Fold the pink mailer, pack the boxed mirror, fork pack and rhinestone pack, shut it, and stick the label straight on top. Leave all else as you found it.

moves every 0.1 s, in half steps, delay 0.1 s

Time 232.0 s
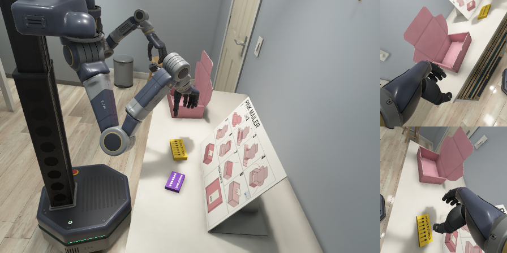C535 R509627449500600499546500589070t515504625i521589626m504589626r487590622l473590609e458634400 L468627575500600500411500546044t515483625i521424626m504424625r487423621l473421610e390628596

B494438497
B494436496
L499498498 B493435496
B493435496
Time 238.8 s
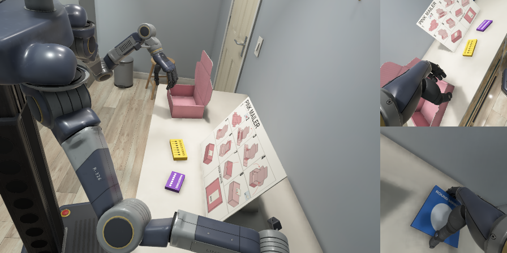C535 R585671307500600500598500481096t515473615i521615619m504616620r487614618l472609599e481623321 L485627501500600500412500548044t515483625i521424626m504424625r487423621l473421610e409628522

Rt499506502i500497501m500498501l500497502
Rt500506503i500494503m500495503
Ri499492504m500494503r500497501
Rt500504502i499490505m500492503r500496502l500498502
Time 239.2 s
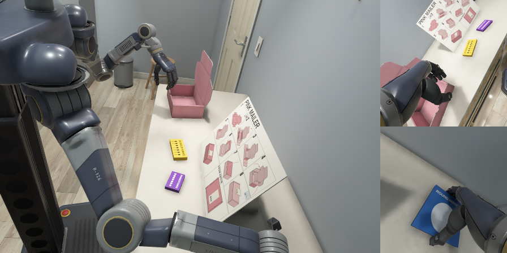C535 R585671307500600500598500481096t516478617i522616618m504617619r488616617l472607600e481623321 L486627501500600500412500548044t515483625i521424626m504424625r487423621l473421610e409628522

Rt499505502i499489505r499496502
Rt498507503i500488505r500496501l500498501
Rr500495502
Rt498509503i500488504
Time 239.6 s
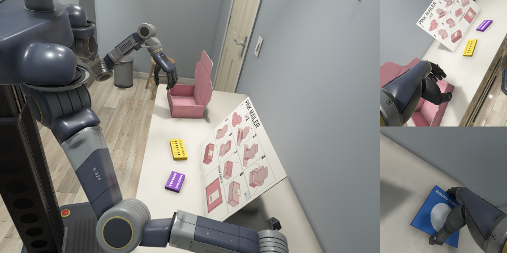C535 R585671307501600500598499481096t516478617i521615619m504615620r487614618l472605602e481623321 L486627501500600500412500548044t515483625i521424626m504424625r487423621l473421610e409628522

Rt499510503i500488504r500497501
R498496500t499511504i500487505m500494502r500496501
R500470500t498512504i500486505r500495502
R500436500
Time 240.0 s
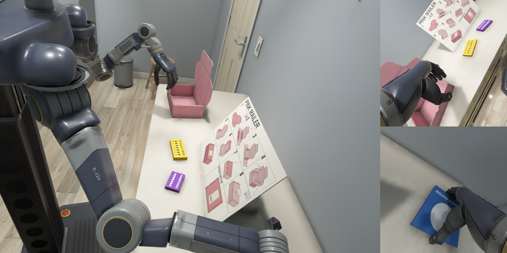C535 R584670307500600500598500480096t516478618i521615619m504614621r487613618l473602604e481623321 L486627501500600500412500548044t515483625i521424626m504424625r487423621l473421610e409628522

R498406500t498514504i500485505
R489398503500498500500
R461416517500482500500t497514504r500494502e482490473
R431442530500464500500
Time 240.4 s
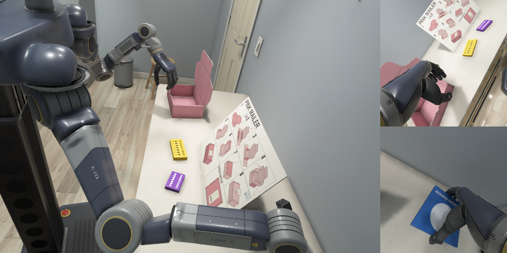C535 R583651308500600500599499483096t516479618i521614620m504614621r487613619l473602604e482619318 L486627501500600500412500548044t515483625i521424626m504424625r487423621l473421610e409628522

R412462538502454500500
R405470540502450500500
R401474541501448502500
R401474543501448502500
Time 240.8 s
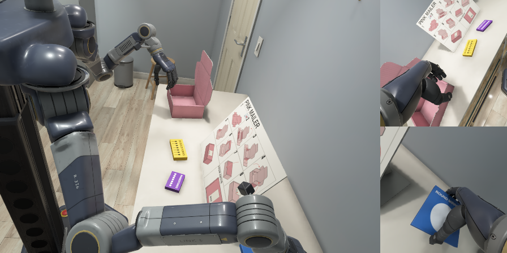C535 R564643316501600500599499517096t516479618i521614620m504614621r487613619l473602604e470624313 L485627501500600500412500548044t515483625i521424626m504424625r487423621l473421610e409628522

R401474543502448500500e453516490
R403474544502448500500e457512491
R407476551501448502500t497512503i500484505m501495501r501493502e468510496
R414478563501450502500e479510501
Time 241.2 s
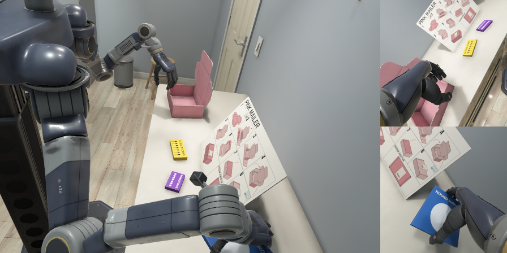C535 R540636327501600500582500558096t516479618i521614620m504614621r487613619l473602603e458629311 L485627501500600500412500548044t515483625i521424626m504424625r487423621l473421610e409628522

R431480578501460502500e488512505
R444484591501470502500e499512512
R458486601501476502500e511512515
R468488605502480500500e520508517
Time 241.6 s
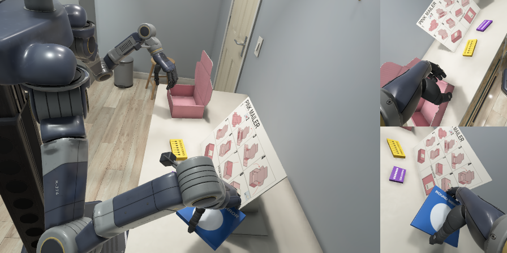C535 R529633343500600500567500575096t516479618i522614620m504613621r488613619l473602603e456631312 L486627501500600500412500548044t515483625i521424626m504424625r487423621l473421610e409628522

R472490606502480500500e527506517
R472488604500480500500e533500516
R472488604500480500500e539498518
R474488597502480500500e539496518
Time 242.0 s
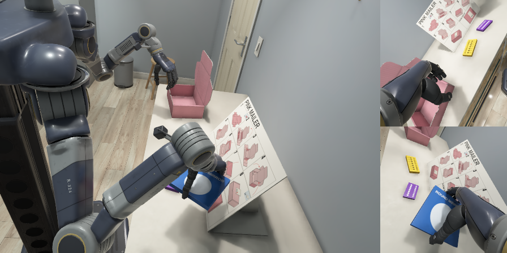C535 R522631366500600499554501584096t516479618i522614620m504613621r488613619l473602603e462633316 L486627501500600500412500548044t515483625i521424626m504424625r487423621l473421610e409628522

R484492558502488500500
R494496517
hold
R499500498t496511503i500484505m500495501r500493502
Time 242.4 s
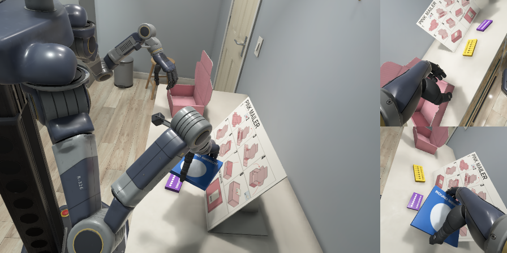C535 R520630377500600500548500588096t516479618i522614620m504613621r488613619l473602603e467632318 L486627501500600500412500548044t515483625i521424626m504424625r487423621l473421610e409628522

hold
B500505499
B501513498
B503522497
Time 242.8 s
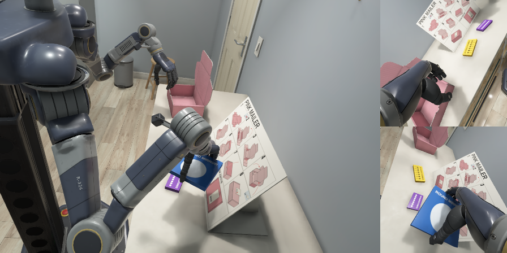C535 R519630378500600501549500587096t515478618i522614620m504613621r488612619l473603603e466632321 L485627502500600500413500549044t515483625i521424626m504424625r487423621l473421610e408628524

B504531496
B504539494
B505546493
B505552492
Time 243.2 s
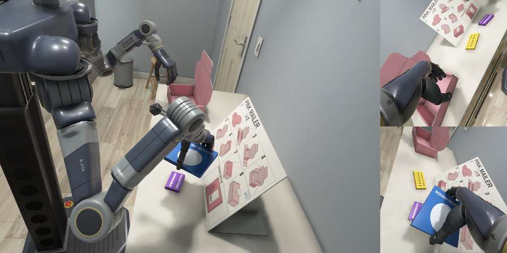C535 R517630391500600500550500587096t515478618i522614620m504613621r488612619l472603603e464632331 L485627515500600500413500550044t515483625i521424626m504424625r487423621l473421610e408628535

Rt497510503i499484505m500496501r500492503 B506558491
B507562491
B507565490
B507566490
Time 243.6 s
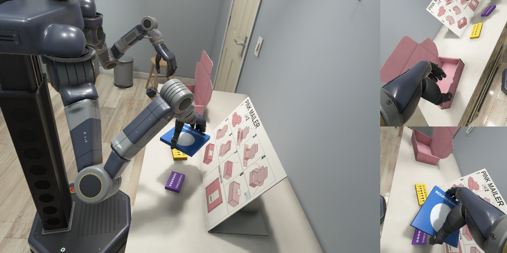C535 R512630413500600500552500585096t515478618i521613620m504613621r488612619l472603603e457632355 L483627539500600500415500552044t515483625i521424626m504424625r487423621l473421610e407628560

B507567490
R496498499 B507567490
B507565490
B507561491
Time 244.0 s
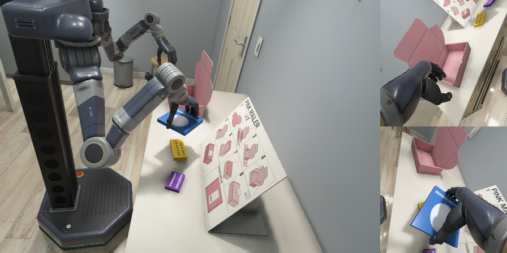C535 R506630440500600500555500584096t515478618i521613620m504613621r488612619l472603603e450632382 L482627566500600500416500555044t515483625i521424626m504424625r487423621l473421610e407628589

B507557491
B506552492
B505545493
Ri500483505r500491503 B504538494
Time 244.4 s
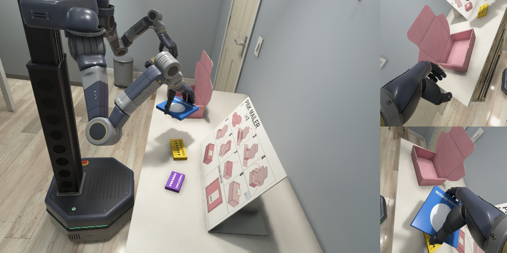C535 R503630462500600500557500582096t515478618i521613620m504613621r488612619l472604603e446632407 L482627589500600500418500557044t515483625i521424626m504424625r487423621l473421610e407628614

B503530495
B502522497
B501513499
hold
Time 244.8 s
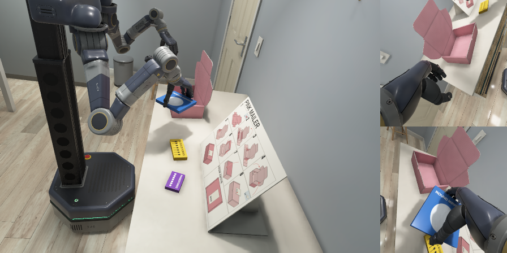C535 R502630473500600500558500581096t515477618i521613620m504613621r488612619l472604603e443632420 L482627600500600500419500558044t515483625i521424626m504424625r487423621l473421610e408628628

hold
R503508539500484500500 B500500500
R505514587500468500500
R506516610500462500500
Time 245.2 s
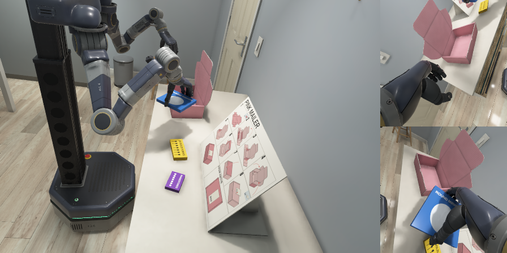C535 R502631479500600500551500586096t515477618i521613620m504613621r487611619l472604603e445632422 L482627599500600500419500558044t515483625i521424626m504424625r487423621l473421610e408628629

R506516608500462500500
R505516601500462498500e560482532
R505516600502462498500t498511503m500498500
R507516600502462498500
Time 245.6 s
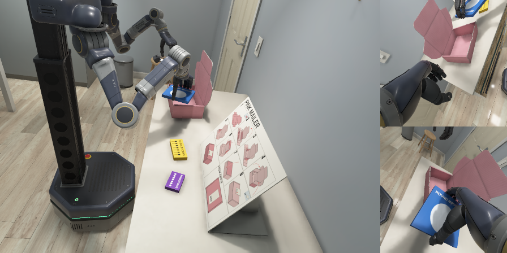C535 R504635502500600499524501597096t515477618i521613620m504613621r487611619l472604603e458629429 L482627600500600500419500558044t515483625i521424626m504424625r487423621l473421610e408628629

R507516602502462498500
R507516604502462500500
R507520600502462500500
R518538581502470498500e539482557
